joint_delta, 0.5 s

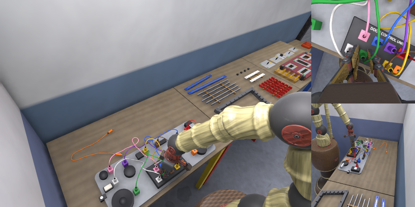R joints -27 -10 36 124 3 23 -17, 360 172 892, 9 7 -99, 66 -75 1, 22. Torso joints 176. Base. Camera 31 411 1755, 64 -31 -70, -38 -92 6

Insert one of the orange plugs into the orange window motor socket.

R523408461572500559479500 B500500500
